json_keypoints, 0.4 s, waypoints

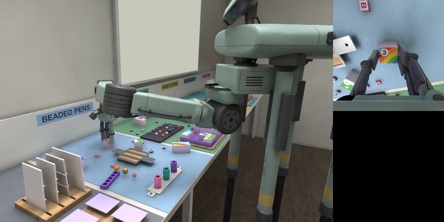R 669 -290 48, 0 0 -100, 64 -77 0, 43. Base. Camera 505 747 460, -11 -96 -26, -99 11 1
{"arm": {"points": [669.4, -289.2, 168.1, 649.1, -265.7, 48.1, 689.3, -313.6, 48.2]}, "base": [0.0, 0.0, 0.000]}

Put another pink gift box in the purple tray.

{"arm": {"points": [669.5, -289.2, 172.2, 651.4, -268.4, 52.2, 687.0, -310.8, 52.2]}, "base": [-0.1, -0.2, 0.000]}
